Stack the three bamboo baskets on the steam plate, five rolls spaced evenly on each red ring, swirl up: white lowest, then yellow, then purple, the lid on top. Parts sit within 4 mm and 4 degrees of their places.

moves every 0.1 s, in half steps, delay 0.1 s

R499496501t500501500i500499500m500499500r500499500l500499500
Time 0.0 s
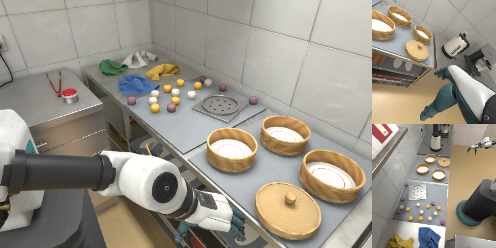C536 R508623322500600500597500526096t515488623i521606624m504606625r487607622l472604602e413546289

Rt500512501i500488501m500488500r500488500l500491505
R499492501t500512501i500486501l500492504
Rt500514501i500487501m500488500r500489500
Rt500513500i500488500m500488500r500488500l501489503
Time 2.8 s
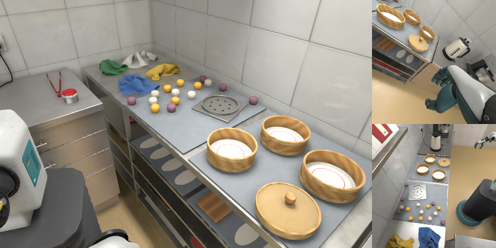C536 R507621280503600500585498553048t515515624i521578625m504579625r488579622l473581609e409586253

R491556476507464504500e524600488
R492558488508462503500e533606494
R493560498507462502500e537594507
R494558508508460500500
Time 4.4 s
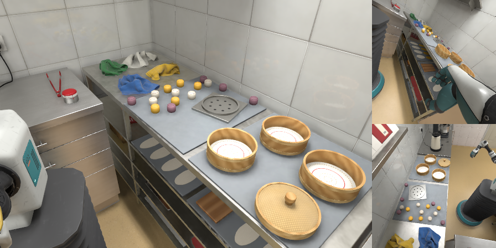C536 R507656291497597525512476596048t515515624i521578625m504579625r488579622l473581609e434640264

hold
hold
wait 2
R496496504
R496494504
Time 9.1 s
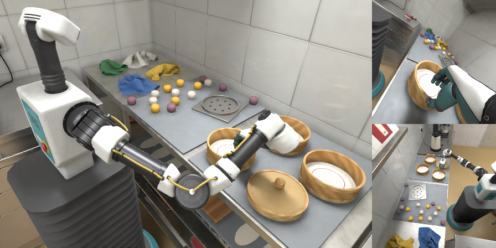C536 R550663426485597520461476589037t515521624i521572625m504574625r488573622l473574609e500642364

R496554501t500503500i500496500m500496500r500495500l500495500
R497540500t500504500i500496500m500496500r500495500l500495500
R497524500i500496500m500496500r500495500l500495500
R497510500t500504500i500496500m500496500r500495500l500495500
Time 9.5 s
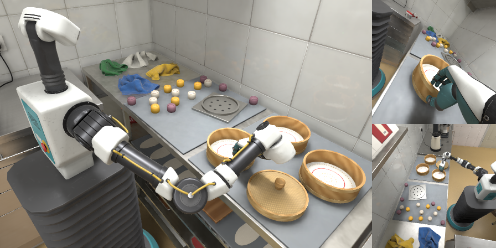C536 R550672426485597520461476589028t515525624i521567625m504569625r488566622l473568609e499645364

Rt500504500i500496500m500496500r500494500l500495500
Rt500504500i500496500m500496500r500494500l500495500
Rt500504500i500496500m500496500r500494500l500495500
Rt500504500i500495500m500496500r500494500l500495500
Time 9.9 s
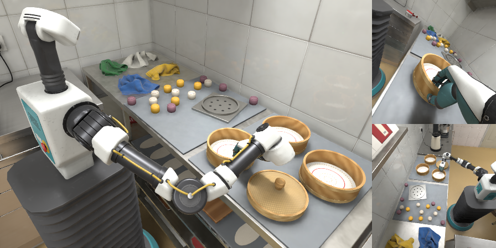C536 R550673426485597520461476589018t515529624i521562625m504564625r488559622l472561609e499645364

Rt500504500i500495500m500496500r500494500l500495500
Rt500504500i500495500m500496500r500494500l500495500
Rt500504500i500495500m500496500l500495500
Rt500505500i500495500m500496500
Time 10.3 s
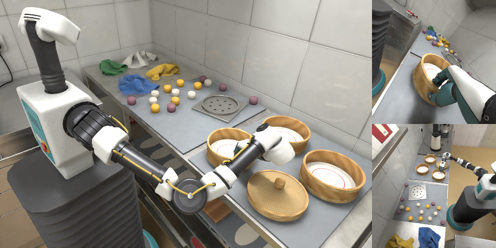C536 R550673426485597520461476589009t515534624i521556626m504559625r488552622l472555609e499645364

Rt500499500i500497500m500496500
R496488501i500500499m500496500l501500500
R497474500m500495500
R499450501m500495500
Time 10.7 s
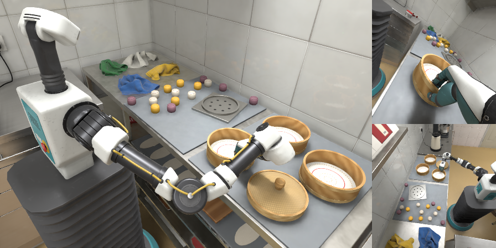C536 R550672426485597520461476589008t515532625i521555625m504554625r488551622l473554609e499645364

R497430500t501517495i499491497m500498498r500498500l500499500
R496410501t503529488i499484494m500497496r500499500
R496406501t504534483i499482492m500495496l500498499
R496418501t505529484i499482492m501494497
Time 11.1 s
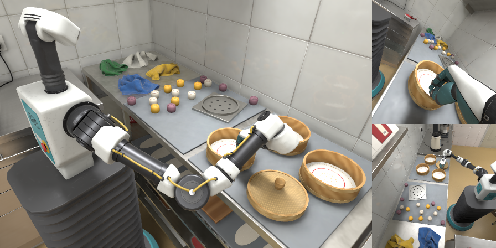C536 R550656426486597520461476589000t515545621i521552624m504550622r488550622l473553609e502640365

R496440501t500495504i500498501m500500503l499500500
R497466500t501495504
R497484500t500498503l500501501
R497494500t502512496i500491497m500498499
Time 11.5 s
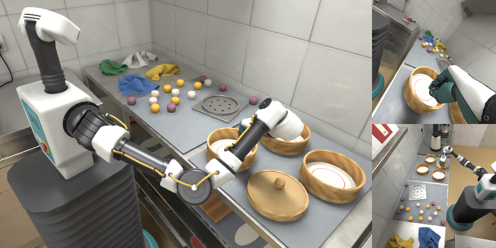C536 R550648426486597520461476589000t514541624i521552626m504550625r488550622l472553609e503638367

Rt502516494i499490496m500496498
Rt501507498i500495498m500498499
Rt501501500i500497499m500499500
Rt501501499i500497499
Rt501501499
hold
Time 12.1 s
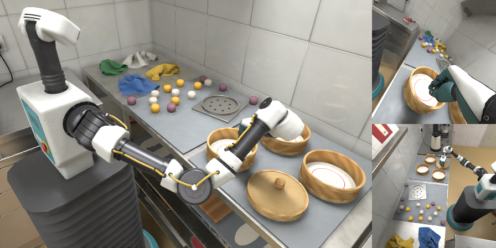C536 R550648426485597520461476589000t514542624i522552626m504550625r488550622l473553610e503638367

Rt501503499
Rr500501500
Rt501499500i500502500m500504500r500505500l499504500
Rt500490501i501511501m500511501r500508500l499507500
Rt500484500i500511499m500515501r500516500l500512500
Rt500486500i499516500m500512499
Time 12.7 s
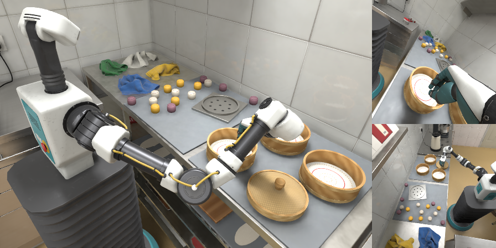C536 R550648426485597520461476589005t515537624i522557626m504557626r488557622l472558609e503638367

Ri499509499m500509499r500509500l500508500
Rr500504500l500507500
hold
R497498500
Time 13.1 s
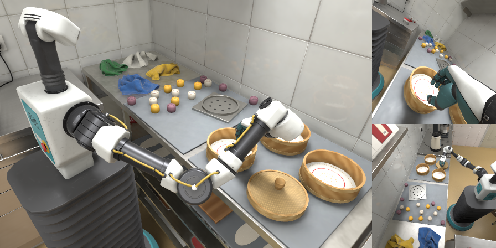C536 R550648426485597520461476589027t515526624i521568625m504568625r488569622l473570610e503638367

R497508500
R497522500
R496542501
R496560501
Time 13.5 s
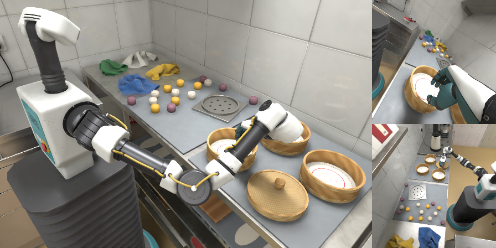C536 R550653426485597520461476589028t515526624i521568625m504568625r488569622l473571610e502639366

R497574500
R497578500
R497568500
R496550501
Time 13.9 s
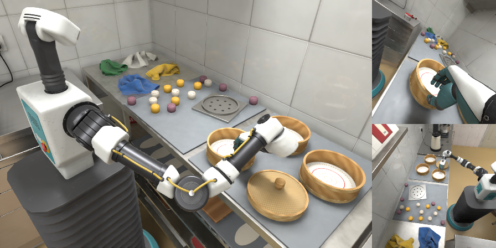C536 R550666426485597520461476589028t515526624i521568625m504568625r488569622l473571610e500642364

R497530500
R497518500
R497508500
hold
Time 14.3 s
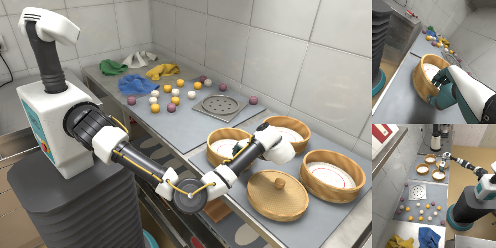C536 R550673426485597520461476589028t515525624i521568625m504568625r488569622l473571610e499645364

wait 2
Rt500505500i500496500m500495500r500494500l500495500
hold
Ri500496500m500495500r500494500l500495500
Rt500504500i500496500m500495500r500494500l500494500
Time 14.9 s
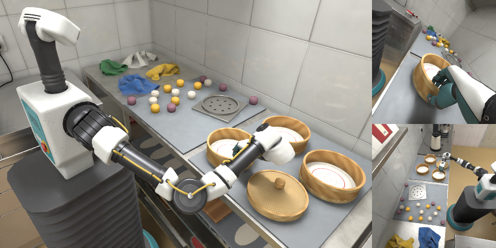C536 R550673426485597520461476589020t515530624i521565625m504564625r487564622l473567610e499645364

Ri500496500m500495500r500494500l500494500
Rt500503500i500496500m500495500r500494500l500494500
Rt500503500i500496500m500495500r500494500l500494500
Rt500504500i500496500m500495500r500494500l500494500
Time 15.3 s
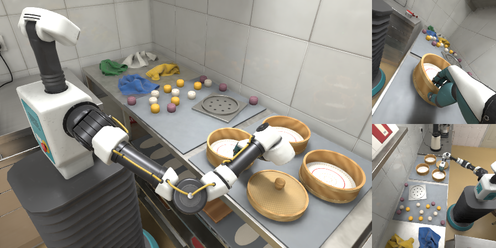C536 R550673426485597520461476589011t515533624i521560625m504558625r487557622l472560610e499645364

Rt500502500i500496500m500495500r500495499l500494500
Rt500498500i500495500m500495500
Ri500495500l500499499
Rt500502500i500499500m501500500r500498500l500498499
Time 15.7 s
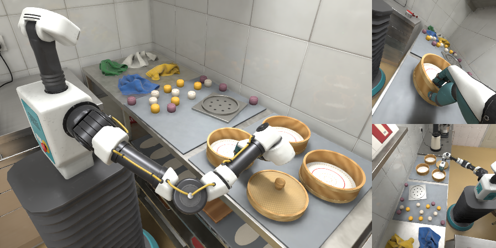C536 R550673426485597520461476589006t515534624i521556626m504553625r487551622l472554610e499645364

R497498500t501518494i500494497m501497498
Rt503529488i499489494m501494496
Rt503529487i499487494r501496498l501498500
R496490501t503529486i499484493m500493496r501495497l501498499
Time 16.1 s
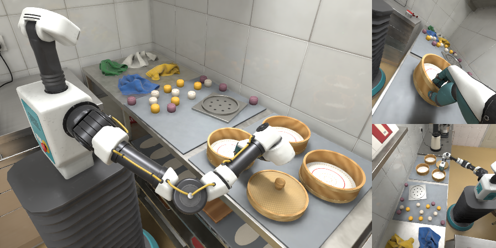C536 R550673426485597520461476589001t516537623i521555625m505551625r487550622l472553609e499645364

R496480501501498499500t503532485i499482492m500491496r501494497l501497499
R497470500t503533483i498481491m500491495r501495498
R497464500t502534482i497480490r501496498
R497462500r501496498
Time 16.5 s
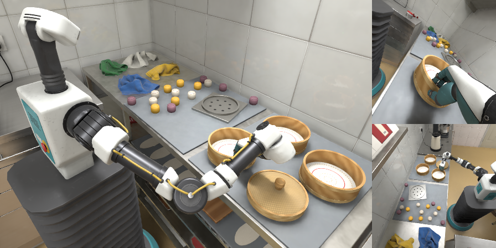C536 R550670426486597520460476588000t518538624i524556625m504550624r488549621l473552609e499645364

R497464500m501493496
R496474501501500501500
R496486501t499532483i497478489
hold
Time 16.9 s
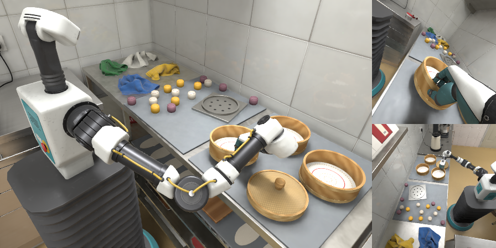C536 R550665426486597520460476588000t519539623i522557625m503550624r488548621l473551609e500643364

hold
R497484500t498532483m501492495l501499500
R497472500
R497464503
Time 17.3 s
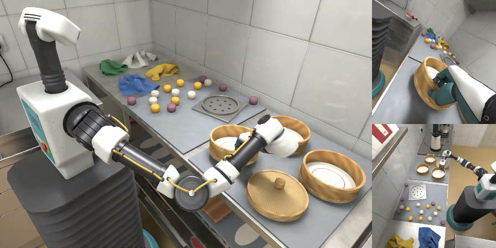C536 R550664426485597520460476588000t519539623i522556625m503550624r488548621l473551609e500642364

R496464507
R495470521t497532483i498478489l501498499
R493478537
R493484559503502500500
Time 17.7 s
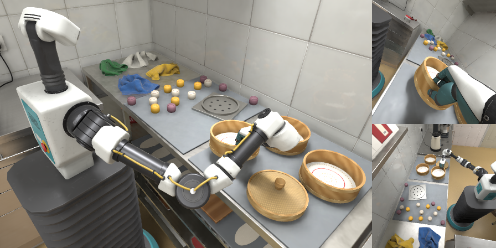C536 R550658428485597520460476588000t518539623i521556625m503550624r488548621l473551609e502641366

R492488576503504500500t496531484l500499500
R490490595504506499500
R489492607504508499500
R488494616504508499500
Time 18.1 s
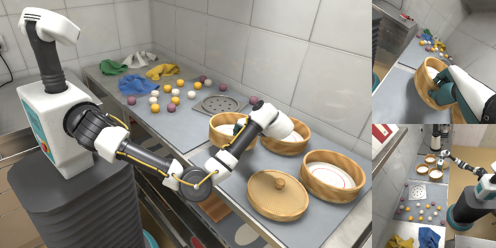C536 R549656444486597522462474589000t518539623i521556625m503550624r488548621l473551609e504648382

R488496619504508499500
R488496619504508499500
R488496619504508499500t495531484i498477489m502491495
R488498619504508499500
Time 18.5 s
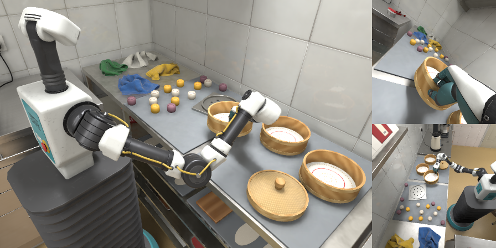C536 R548656467487596524467473590000t518539623i521556625m503550624r488548621l473551609e503653403

R488498619506508497500
R487498617506508497500
R487496617506508497500
R487498617504508499500t494531484l501498499
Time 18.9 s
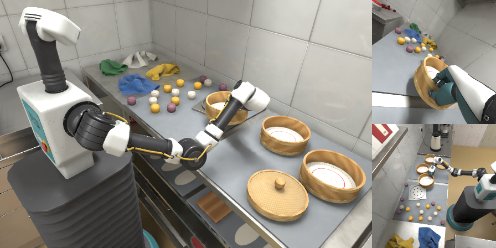C536 R546657490489596527472471591000t518538623i522556625m503550624r488548621l473551609e499652424

R490500617504508499500
R488502613506508497500
R490504606506508497500
R490508589504506499500t493531484
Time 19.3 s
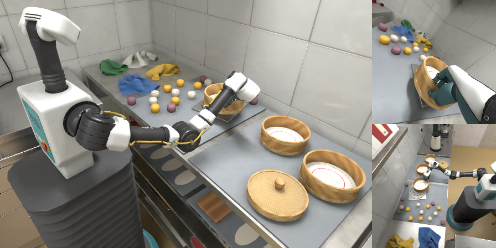C536 R545658513491595530476469592000t518538623i522556625m503550624r488548621l473551609e494646440

R492510571504504499500
R496514548
R496514528
R497510511501502499500
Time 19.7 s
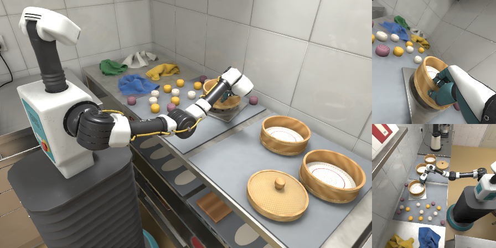C536 R544661526491594532478467592000t517538623i522556625m503550624r488548621l473551609e492640447

R496502504t492531483
R497498500
hold
hold
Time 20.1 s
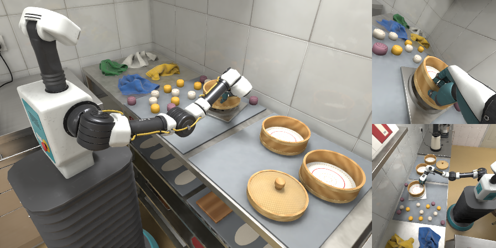C536 R544662528492595532479467592000t517538623i522556625m503550624r488548621l473551609e491640447

hold
R496504498500500500500
R493514498499500501500
R493518498
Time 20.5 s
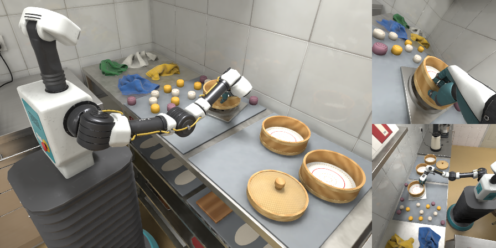C536 R544662528492595532479467592000t517538623i522556625m503550624r488548621l473551609e491640447

R493514498499500501500
R494510500
R494510500
R496508498
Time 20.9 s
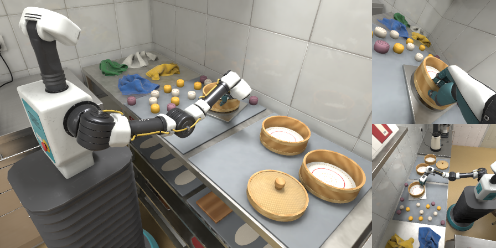C536 R544667527491595530479469593000t517538623i522556625m503550624r488548621l473551609e491641447

R496508498
Rt492531484i497477488l502497499
hold
hold
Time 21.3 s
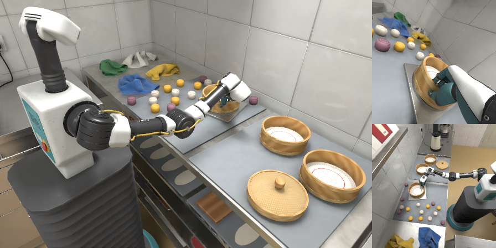C536 R543669527491595530479469593000t517538623i522556625m503550624r488548621l473551609e491642447

R497496500t497523490i498482492m501493496r500498499l501498499
Rt497509497i499494498m501498499r500499500l500499500
Rt500499500i500501500m500501500r500501500l500501500
Rt499497500i500503500m500503500r500503500l500502500
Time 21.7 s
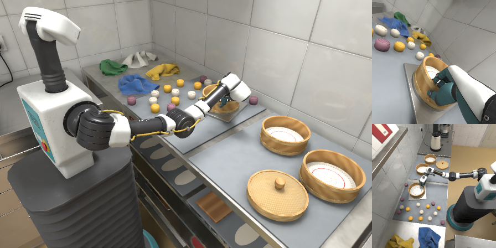C536 R544669527491595530479469593002t518537624i522557626m503551624r488549621l473551609e491642447

Rt499496500i500505500m499505500r500503499l500504500
R496496498499500499500t498489500i500511499m500515500r500512500l500518500
Rt498490501i499510500r500515501l499515500
Rt498495501i499504500m501509501
